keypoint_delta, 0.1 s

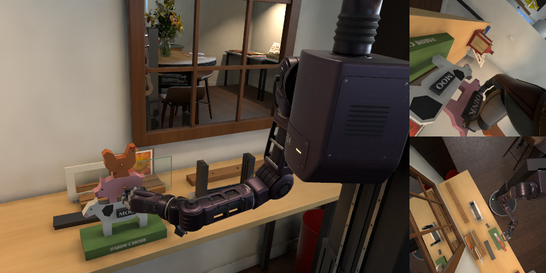R -172 492 768, -45 6 89, -89 -6 -44, 35, tips 13 6 105, 12 70 105, 5 38 53, -8 36 47, -18 35 43. Base. Camera 684, 2 37 93, 100 -6 0

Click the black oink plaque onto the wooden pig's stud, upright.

R487505498477485491505490501t502530495i503471494m500500500r500499501l500499501 B500500500
